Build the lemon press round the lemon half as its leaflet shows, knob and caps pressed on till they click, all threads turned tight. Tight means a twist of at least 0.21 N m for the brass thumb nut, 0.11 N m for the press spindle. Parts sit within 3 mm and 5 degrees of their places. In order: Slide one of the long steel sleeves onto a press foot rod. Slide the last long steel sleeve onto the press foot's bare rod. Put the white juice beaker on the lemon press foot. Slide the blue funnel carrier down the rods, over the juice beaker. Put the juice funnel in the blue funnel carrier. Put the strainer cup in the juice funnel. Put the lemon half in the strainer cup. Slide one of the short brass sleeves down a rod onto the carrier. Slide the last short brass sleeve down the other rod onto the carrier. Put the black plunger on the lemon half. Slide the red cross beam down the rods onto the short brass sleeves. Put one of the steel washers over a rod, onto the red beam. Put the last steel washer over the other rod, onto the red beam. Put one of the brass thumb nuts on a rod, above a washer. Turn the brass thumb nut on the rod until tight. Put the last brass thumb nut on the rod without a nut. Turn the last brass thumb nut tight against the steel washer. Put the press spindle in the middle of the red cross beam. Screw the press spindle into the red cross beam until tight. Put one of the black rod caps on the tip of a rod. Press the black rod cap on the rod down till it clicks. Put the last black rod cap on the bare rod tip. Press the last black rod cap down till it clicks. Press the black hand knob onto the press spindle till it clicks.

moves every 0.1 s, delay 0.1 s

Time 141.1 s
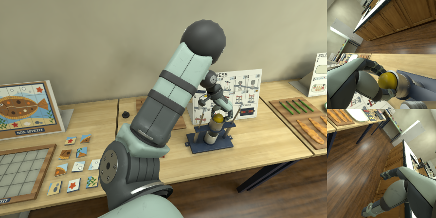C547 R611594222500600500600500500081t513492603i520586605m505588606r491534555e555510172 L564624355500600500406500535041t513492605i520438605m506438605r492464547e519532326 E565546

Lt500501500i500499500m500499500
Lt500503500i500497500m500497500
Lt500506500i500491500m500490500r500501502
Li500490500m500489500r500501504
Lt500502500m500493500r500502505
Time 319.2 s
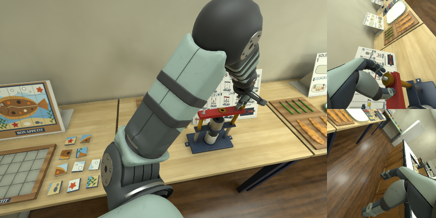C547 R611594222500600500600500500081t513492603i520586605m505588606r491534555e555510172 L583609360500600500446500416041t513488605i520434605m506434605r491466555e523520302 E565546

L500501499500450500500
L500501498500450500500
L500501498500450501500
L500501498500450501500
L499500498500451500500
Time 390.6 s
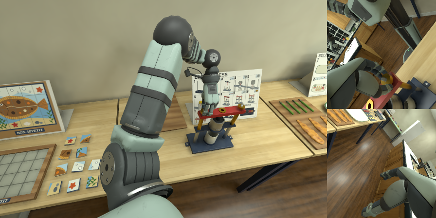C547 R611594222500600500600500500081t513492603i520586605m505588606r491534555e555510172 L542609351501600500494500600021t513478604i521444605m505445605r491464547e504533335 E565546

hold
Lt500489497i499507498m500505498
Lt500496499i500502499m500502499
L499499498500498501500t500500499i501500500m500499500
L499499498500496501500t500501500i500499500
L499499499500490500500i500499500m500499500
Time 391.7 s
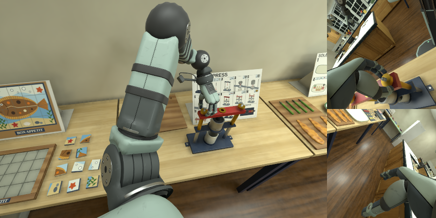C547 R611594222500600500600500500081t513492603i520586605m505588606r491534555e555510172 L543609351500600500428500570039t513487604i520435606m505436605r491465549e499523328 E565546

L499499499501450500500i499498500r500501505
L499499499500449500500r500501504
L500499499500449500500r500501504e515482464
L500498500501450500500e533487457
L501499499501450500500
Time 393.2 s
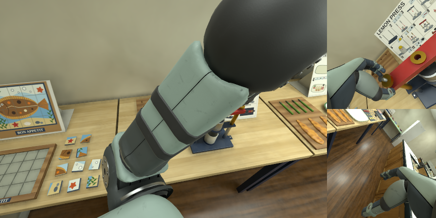C547 R611594222500600500600500500081t513492603i520586605m505588606r491534555e555510172 L541609352500600500548500412042t513488604i520434606m505434605r491466556e521515286 E565546

L500500499500450500500
L500500498500455500500
L499500499500462500500t500498500i500502500m500501500
L498500500500473500500t500495500i500505500m500505500
L498500499500482500500i500505500
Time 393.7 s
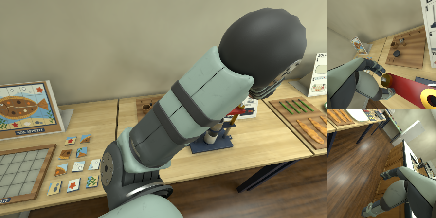C547 R611594222500600500600500500081t513492603i520586605m505588606r491534555e555510172 L541609352500600500596500471039t513487604i520436606m505435605r491466556e528522296 E565546

L498499499500489500500t500495500i500505500m501505500
L499499499500495500500t500496500i500506500m501505500
Lt500496500i500506500m500505500
Lt500496500i500506500m500505500
Lt500496500i500501500m500505500
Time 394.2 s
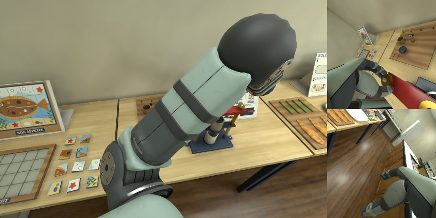C547 R611594222500600500600500500081t513492603i520586605m505588606r491534555e555510172 L541609351500600501598500482026t513481605i520443606m505443605r491466556e529523298 E565546

Lt500501500m500505500
Lt500496499i500505499m500501499
Lt501488497i499509498m500504498r500500498
L499500500500501500500t501484496i499510497m500505497
L499500500500504500500r500500497
L499499499500509500500m499506498
L499499499500519499500r500500498
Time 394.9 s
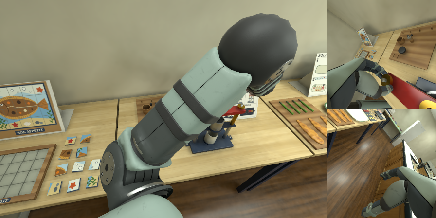C547 R611594222500600500600500500081t513492603i520586605m505588606r491534555e555510172 L541609352500600501597500477023t513480604i520445605m506444605r491466553e529523297 E565546

L499499500500529499500r500500498
L498499500500539500500i499508498r500500498
L499499500500546500500
L499499500500549500500r500500498
L499500500500550500500r500499498
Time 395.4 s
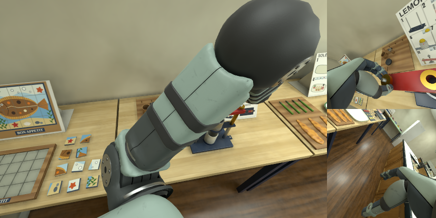C547 R611594222500600500600500500081t513492603i520586605m505588606r491534555e555510172 L541609352500600500561500421022t514479604i520445605m504445605r491466551e521515287 E565546

L499500500500549500500t500484496i498509498m501506498
L499500500500549499500t500482495i498510497m500507497r500499498
L499500500500549499500t500481494i498511497m500508497
L499500500500549500500r500499498
L499500500500550500500e463495532
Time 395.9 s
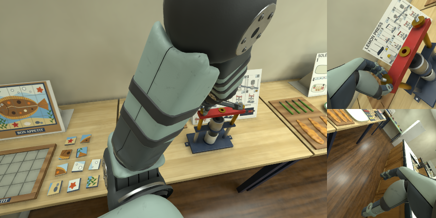C547 R611594222500600500600500500081t513492603i520586605m505588606r491534555e555510172 L542609352500600500470500405021t514479604i520445606m505445605r491465548e503507294 E565546

L499500500500550500500t499484496i499510497m500507498r500499499e479500526
L500500500500550500500t499482495i499511497m500508497e495505525
L500499500500550500500m500509497e508511527
L500499500500550500500t500481494e516515528
L500499500501550500500e509517534
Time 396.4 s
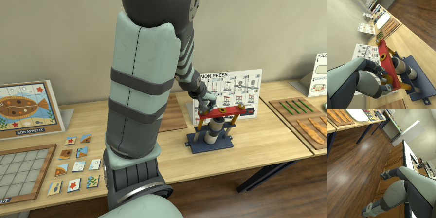C547 R612594222500600500600500500081t513492603i520586605m505588606r491534555e556510172 L543609352500600500402500478021t513480604i521446606m505445605r491464547e501511308 E565546

L499499500500550500500
L499499500500551501500
L499499499500551501500
L500499499500550501500
L500499499500550501500
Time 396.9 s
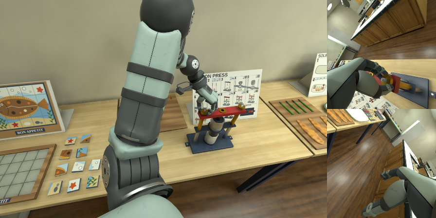C547 R611594222500600500600500500081t513492603i520586605m505588606r491534555e556510172 L543609351501600500420501560021t514479604i521446606m505445605r491464547e502522326 E565546

L499499499500549500500
L499499499500543500500
L499499499501535501500t498480494e504518514
L500499499501523501500
L500499499501514501500
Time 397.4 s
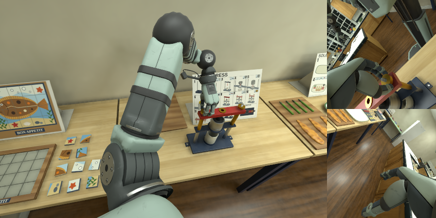C547 R611594222500600500600500500081t513492603i520586605m505588606r491534555e555510172 L542609351501600500486500599021t514479604i521446606m505445605r491464547e504532335 E565546

L500499499501507501500
hold
hold
Lt499490497i499506498m500504498
Lt500499500i500501500m500501500
L500499499500498501500t500501500i500499500m500499500
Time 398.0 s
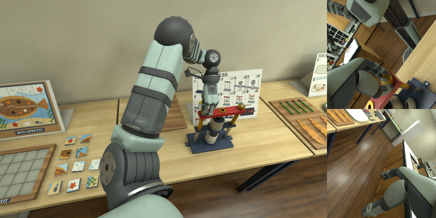C547 R611594222500600500600500500081t513492603i520586605m505588606r491534555e556510172 L543609351501600500494500600023t514480604i521445606m505444605r491464547e505533335 E565546

L500499499500496501500
L499500500501490501500t499500500i500499500m500499500
L499500499501481500500t499501500m500499500
L500499499500470500500t500505500i499495500m500495500e489484491
L500499499500461500500t500507500i499490499m500491500r500501504
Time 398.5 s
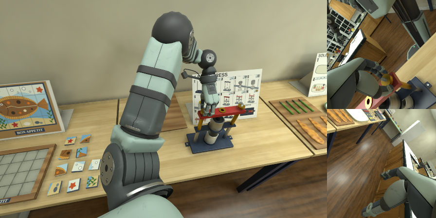C547 R611594222500600500600500500081t513492603i520586605m505588606r491534555e555510172 L543609351500600500458500591030t513483604i521441606m505441606r491464547e502528333 E565546

L499499499500454500500t500507500i499490499r500503505
L499499499500450500500t499503500i499494499r500502506
L499499499501449500500r500501505
L499499499501449500500i500501500m501500500r500500504
L499499499500450500500e511482464
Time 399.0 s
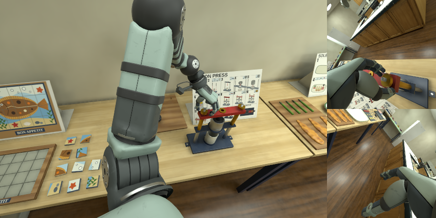C547 R611594222500600500600500500081t513492603i520586605m505588606r491534555e556510172 L543609351500600500404500527042t513488604i520433605m505434606r491466554e496515319 E565546

L499499500500449500500e524486459
L500499500501449500500e535491453
L500498499501450500500
L500499499500451499500e539504445
L499499499500452499500e537510446
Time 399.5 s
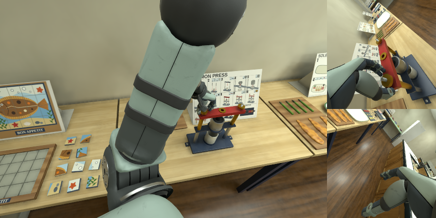C547 R611594222500600500600500500081t513492603i520586605m505588606r491534555e555510172 L542609352500600500424500435041t513487604i520434605m506434606r491466555e514511293 E565546

L499499499500456499500e525509455
L498500499500461500500t500499500i500501500m500502500e510504472
L498500500500470500500t500495500i500505500m500506500e502501486
L499499501500480499500e500501494
L499499501500489500500t500495500i500505500m500506500e499500499
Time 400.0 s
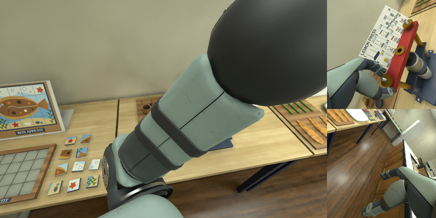C547 R611594222500600500600500500081t513492603i520586605m505588606r491534555e555510173 L541609352501600500478500402034t513484605i520438605m506438606r491466555e519513279 E565546

L499500500500495500500t500496500i500505500m500506500e498499503
L499500499500498500500t500496500i500505500m500506500e497498505
L499500499500500500500t500501500i500505500m500506500e496497506
L499499500500504500500i500505500m500506500
L499500500500508500500i500505500m500501499
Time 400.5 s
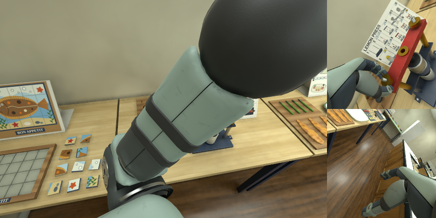C547 R611594222500600500600500500081t513492603i520586605m505588606r491534555e555510172 L541609352500600500480500402026t513483605i520444605m506445606r491466555e517512281 E565546

L499500500500515500500t500494499i499502499m500504498
L499500499500525500500t501483496i499506498m499507496r500500498e484493519
L499500498500535500500t502473492i498510496m499512495e478493528
L500499499500541500500t502476492i498511496r500500497e482496533
L500499499500544500500t502477493i498513496m500513495e492502534
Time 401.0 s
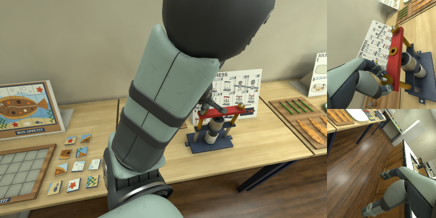C547 R611594222500600500600500500081t513492603i520586605m505588606r491534555e556510172 L542609352500600500433500425021t513479604i520445605m505447605r491466553e508509293 E565546

L500499499500544500500r500500498e496507535
L500499498500539500500t502474491i498515495m499514494r500500498
L500499498501531500500i498514495m499513494r500500498
L499498498500524499500t501473490r500500498
L499498498500520500500r500499498
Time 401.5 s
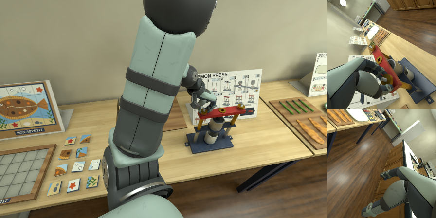C547 R611594222500600500600500500081t513492603i520586605m505588606r491534555e555510172 L542609352500600500402500482020t514479604i520445605m505448605r492466550e503511308 E565546

L499499498500518500500
L499499498500517500500
L499499498500517500500t500474490r500499498
L499499498500517500500
L499499498500517500500
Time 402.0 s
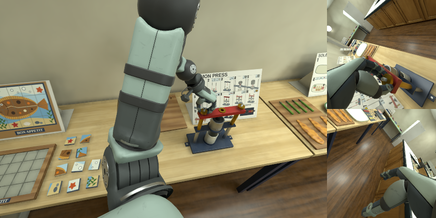C547 R611594222500600500600500500081t513492603i520586605m505588606r491534555e555510172 L542609352500600500401500516020t514479604i520445605m505448605r491465548e500515316 E565546

L499498498500517500500
L499498498500518500500
L499499498500518500500
L498499498500517500500t499474491r500499500
L498498498500517500500
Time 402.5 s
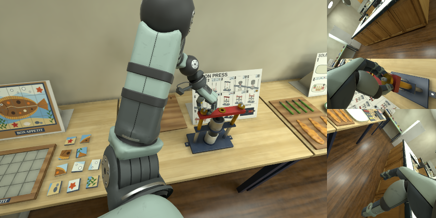C547 R611594222500600500600500500081t513492603i520586605m505588606r491534555e555510172 L542609352500600500412500548020t514479604i520445605m505448605r491464547e500518322 E565546

L498499498500517500500
L498499498500518500500
L498498498500518500500
L498498498500517500500t498474490
L498499498500514500500
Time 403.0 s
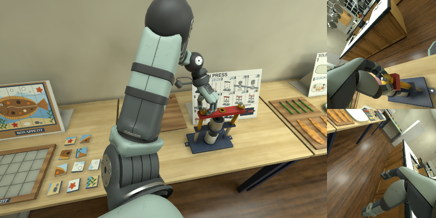C547 R611594222500600500600500500081t513492603i520586605m505588606r491534555e555510172 L542609351501600500433500574020t514479604i519445605m505448605r491464547e501523327 E565546

L498499498500511500500
L498498498500507500500t497475490
hold
hold
L498499498501506500500
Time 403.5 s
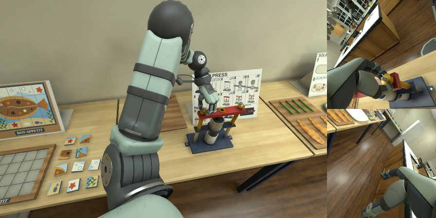C547 R611594222500600500600500500081t513492603i520586605m505588606r491534555e555510172 L542609351501600500441501581020t514479604i519445605m505448605r491464547e502525329 E565546

L498499498501512500500t496475491
L498499498500513501500
L498499499500511501500
L498499499500506500500
L497499498500502500500
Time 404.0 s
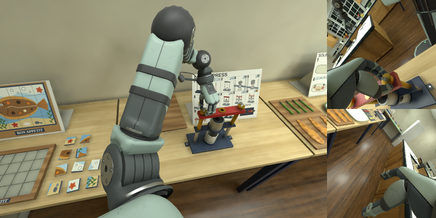C547 R611594222500600500600500500081t513492603i520586605m505588606r491534555e555510172 L542609351501600500457500590020t514479604i519444605m505448605r491464547e503527331 E565546

Lt495475491
hold
L497499499500501500500
L497499499500506500500
L498499498500511501500
